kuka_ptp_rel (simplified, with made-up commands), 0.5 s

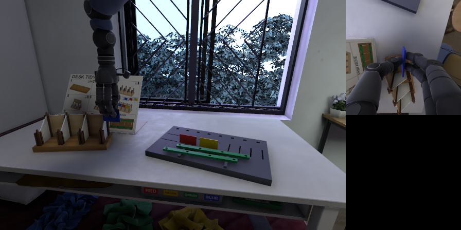R joints 104 34 -115 111 -72 6 -26, 701 -158 157, -2 -1 -100, -98 -20 3, 0, tips 0 -11 177, 15 12 178, -15 11 178. Torso joints 728. Base. Camera 147 -626 367, 89 34 -31, 36 -93 1

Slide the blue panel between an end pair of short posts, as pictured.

PTP_REL {A1 2.83, A2 -9.48, A3 -0.07, A4 4.35, A5 2.84, A6 2.22, A7 6.76}
